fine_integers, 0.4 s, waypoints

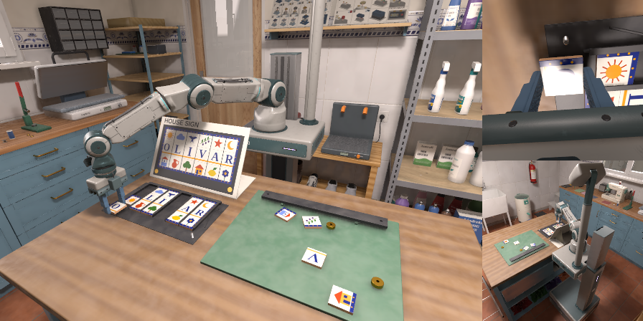R 699 -309 30, 1 0 -100, -100 1 -1, 49. Base. Camera 1156 413 531, -80 -42 -43, -45 89 -3
69944,-30883,3008,-22074,22280,-76,4881,0,0,0

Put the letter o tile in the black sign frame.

69269,-30933,1525,-22070,22275,-90,3892,2,1,-3
